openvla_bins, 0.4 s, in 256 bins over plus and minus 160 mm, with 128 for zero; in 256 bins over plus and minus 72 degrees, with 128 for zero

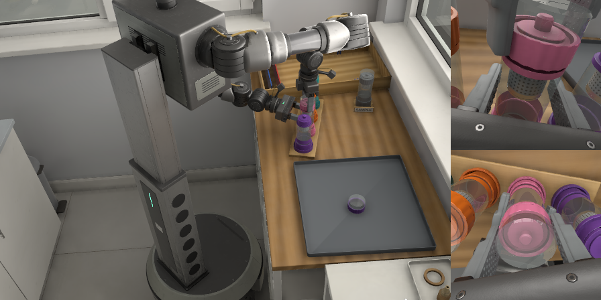R 317 -179 1849, 8 73 68, 15 66 -74, 56. L 327 -137 1885, 93 31 -22, -37 66 -65, 55. Base. Camera 1305, -9 -73 -68

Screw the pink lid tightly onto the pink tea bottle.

128 128 128 134 184 180 108 128 128 128 128 128 128 116 128 128 128
